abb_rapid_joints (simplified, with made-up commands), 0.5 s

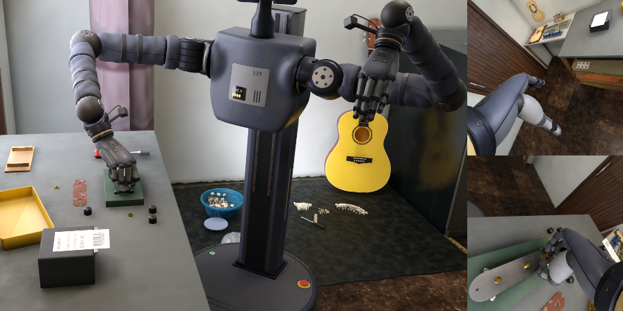R joints 100 52 -117 99 123 -43 -53, 506 -176 36, 0 -1 -100, 16 99 -1, 6, tips 18 32 106, 18 63 108, 6 43 74, -10 40 66, -22 39 60. L joints 22 92 27 118 97 -99 29, 374 410 346, 0 0 -100, -100 0 0, 96, tips 15 12 123, 21 -106 124, 4 -106 125, -13 -107 122, -28 -104 102. Torso joints 587. Camera 1607 669 740, -83 -39 -40, -45 89 6
T_ROB_R: MoveAbsJ [99.6,52.1,-116.6,99.3,123.4,-43.4,-53.0], v10, fine, tool0;
T_ROB_R: g_MoveTo 6.2;
T_ROB_R: Set_thumb [17.7,31.6,106.1];
T_ROB_R: Set_index [17.7,62.6,108.1];
T_ROB_R: Set_middle [6.1,43.0,74.2];
T_ROB_R: Set_ring [-9.8,40.3,65.7];
T_ROB_R: Set_little [-21.5,38.8,59.8];
T_ROB_L: MoveAbsJ [21.7,91.8,26.8,117.5,96.9,-99.3,28.7], v10, fine, tool0;
T_ROB_L: g_MoveTo 96.0;
T_ROB_L: Set_thumb [15.0,12.0,123.1];
T_ROB_L: Set_index [21.1,-105.7,124.2];
T_ROB_L: Set_middle [4.0,-106.2,125.3];
T_ROB_L: Set_ring [-12.6,-106.9,121.5];
T_ROB_L: Set_little [-28.2,-104.4,102.2];
Set_torso [587.2];

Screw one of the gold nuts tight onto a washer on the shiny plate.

T_ROB_R: MoveAbsJ [92.3,35.8,-107.7,76.1,132.1,-84.2,-108.1], v200, fine, tool0;
T_ROB_R: g_MoveTo 6.7;
T_ROB_R: Set_thumb [17.6,30.5,106.3];
T_ROB_R: Set_index [17.4,62.2,108.0];
T_ROB_R: Set_middle [6.3,43.0,74.0];
T_ROB_R: Set_ring [-9.8,41.0,65.7];
T_ROB_R: Set_little [-21.1,39.0,59.1];
T_ROB_L: MoveAbsJ [21.6,91.8,26.7,117.5,96.9,-99.3,28.7], v10, fine, tool0;
